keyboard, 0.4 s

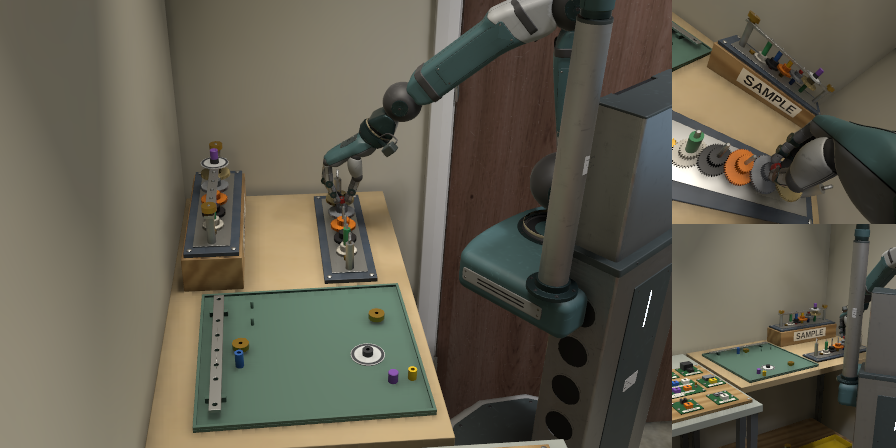R 14 760 1455, 0 100 0, -97 0 22, 5, tips 15 35 125, 24 56 126, 6 56 126. Base. Camera 1641, 0 49 87, 100 0 0

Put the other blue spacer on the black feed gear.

> a1 f7 thumb -1 -6 1 index 1 5 1 middle 0 4 2
